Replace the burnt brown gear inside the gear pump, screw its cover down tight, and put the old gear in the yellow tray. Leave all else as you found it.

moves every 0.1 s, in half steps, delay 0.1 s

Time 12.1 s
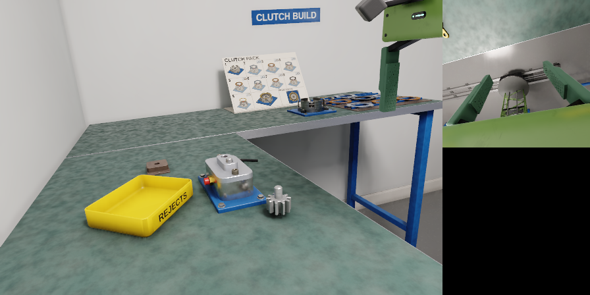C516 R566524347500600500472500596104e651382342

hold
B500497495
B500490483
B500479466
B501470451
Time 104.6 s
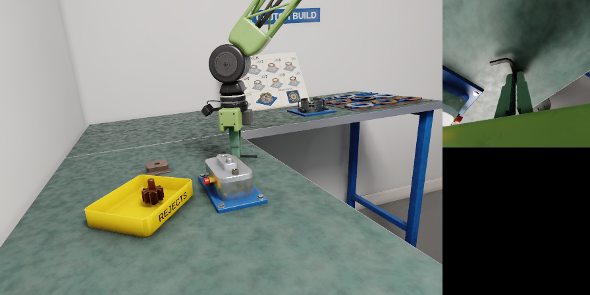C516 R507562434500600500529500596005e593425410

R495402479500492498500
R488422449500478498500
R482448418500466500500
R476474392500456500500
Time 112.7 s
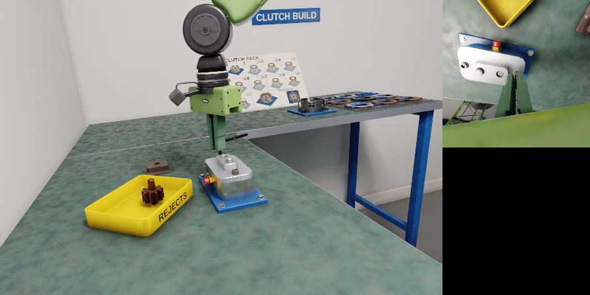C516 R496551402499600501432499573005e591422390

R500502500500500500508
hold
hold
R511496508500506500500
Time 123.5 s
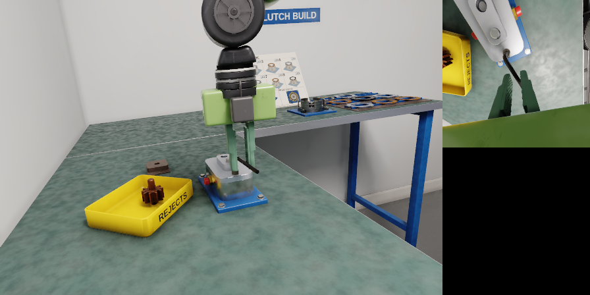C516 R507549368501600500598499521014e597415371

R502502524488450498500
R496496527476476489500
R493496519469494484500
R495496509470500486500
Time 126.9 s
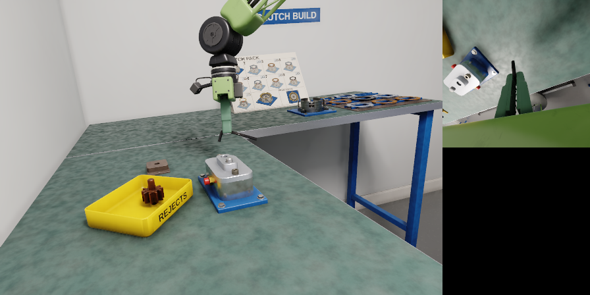C516 R502554433499597477510523597005e592428418

R501548492474500502500
R499534496484500500500
R499518496
R502508498498500500500
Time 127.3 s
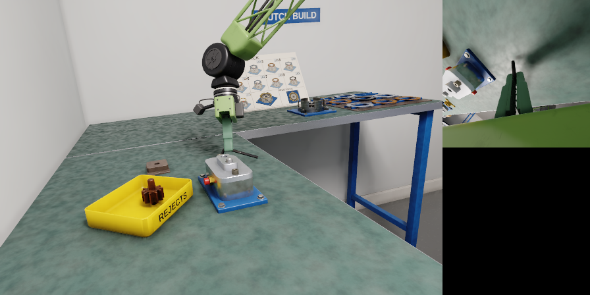C516 R501563432498593463510537592005e589435423

R502502500
hold
hold
R498498500500500500536
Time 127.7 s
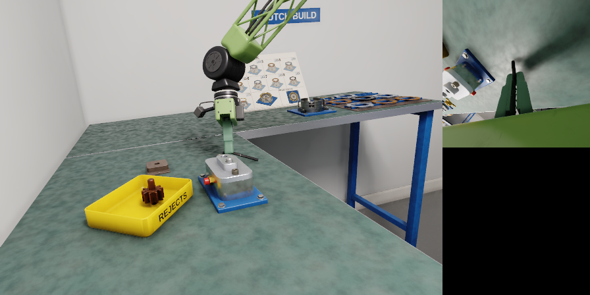C516 R502564432498593462510538592005e589435424

R498494500
R500478500
R502460500502500500500
R502446502506500499500
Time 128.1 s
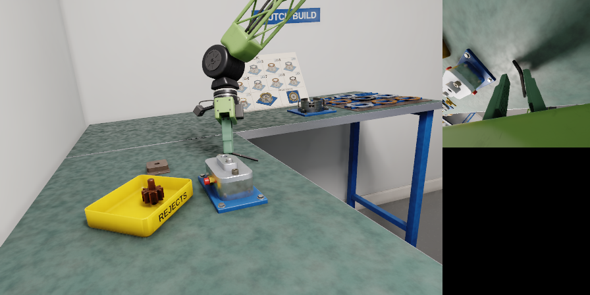C516 R501562432498593462510538592034e589434423

R501440504514500500500
R500432510530500500500
R500428512542500498500
R500436510540500498500
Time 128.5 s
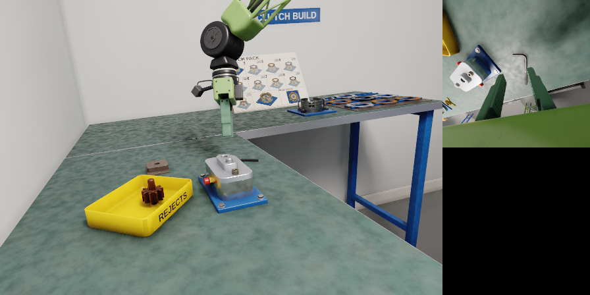C516 R502549433498596474510526596042e595425418

R500450512532500499500
R500468510522500499500
R499482504514500498500
hold
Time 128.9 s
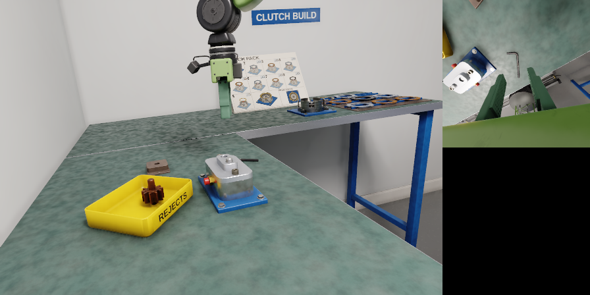C516 R502537436500600498510502599042e599417409

R500498500
hold
hold
hold
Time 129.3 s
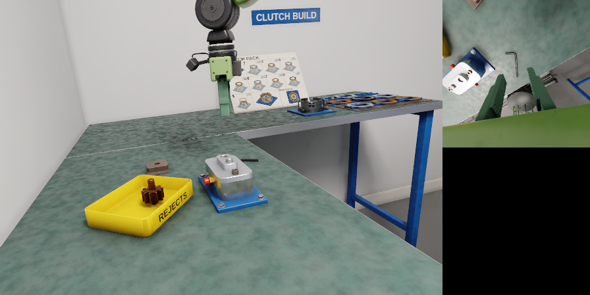C516 R502537436500600500510500599042e599417409

hold
hold
hold
hold
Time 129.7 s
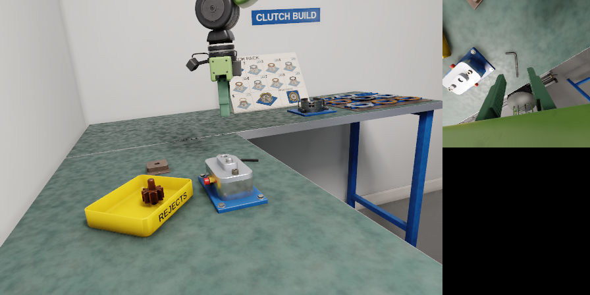C516 R502537436500600500510500599042e599417409

hold
hold
hold
hold
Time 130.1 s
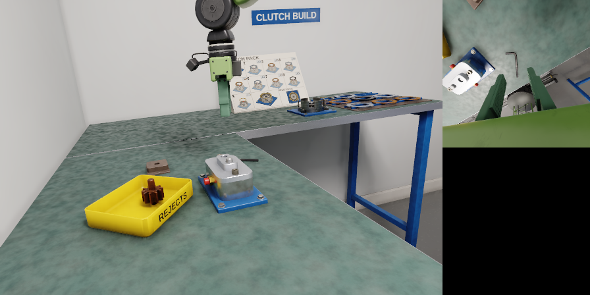C516 R502537436500600500510500599042e599417409

done
